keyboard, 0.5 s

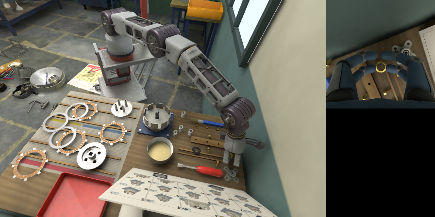R 323 601 251, 30 94 -18, -51 0 -86, 6, tips 18 -13 129, 18 9 128, -18 19 131, -18 -19 132. Camera 626, 4 77 64, 100 -5 0

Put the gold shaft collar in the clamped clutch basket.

> a53 r35 w27 z8 middle 0 -5 -1 ring 0 4 -1
